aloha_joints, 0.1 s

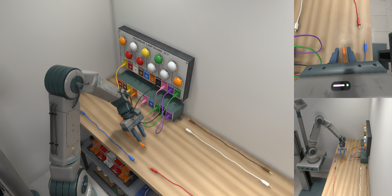R joints -40 19 -22 125 -36 51 128, 445 10 63, 6 -57 -82, -99 -11 1, 27. Torso joints 453. Base. Camera -46 -487 960, 54 50 -68, 69 -72 1
[-0.694, 0.340, -0.389, 2.177, -0.622, 0.891, 2.230, 0.24, 0.453, 0.000, 0.000, 0.000]

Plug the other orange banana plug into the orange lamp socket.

[-0.689, 0.386, -0.392, 2.191, -0.621, 0.843, 2.265, 0.20, 0.454, 0.000, 0.000, 0.000]
